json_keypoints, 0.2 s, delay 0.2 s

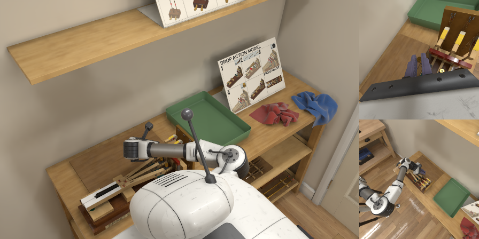R 742 -273 1037, 47 -60 -65, -78 -62 1, 12. Base. Camera -117 219 2093, 59 -44 -68, -59 -81 1
{"arm": {"points": [685.8, -201.1, 1114.9, 755.1, -263.0, 1037.3, 729.8, -283.2, 1037.6]}, "base": [0.0, 0.0, 0.000]}

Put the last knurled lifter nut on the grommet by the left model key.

{"arm": {"points": [650.0, -220.1, 1116.2, 728.4, -269.3, 1038.5, 710.5, -290.2, 1038.6]}}
